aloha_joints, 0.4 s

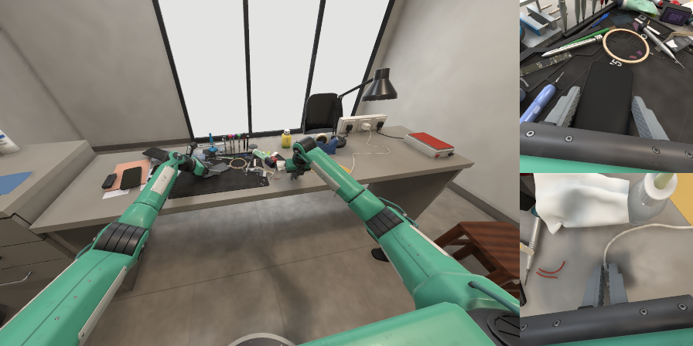R joints 51 32 -38 80 -137 93 28, 736 -309 14, 27 -1 -96, -5 -100 0, 8. L joints 61 6 -28 36 -106 61 -63, 875 72 18, 38 -72 -58, -88 -47 0, 71. Torso joints 513. Camera 138 -18 565, 76 -15 -63, -20 -98 0
[1.063, 0.105, -0.494, 0.622, -1.855, 1.057, -1.095, 0.65, 0.891, 0.554, -0.668, 1.389, -2.386, 1.632, 0.487, 0.08, 0.513]

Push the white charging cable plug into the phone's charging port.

[1.063, 0.112, -0.502, 0.654, -1.869, 1.050, -1.049, 0.50, 0.904, 0.554, -0.667, 1.392, -2.380, 1.646, 0.488, 0.00, 0.513]
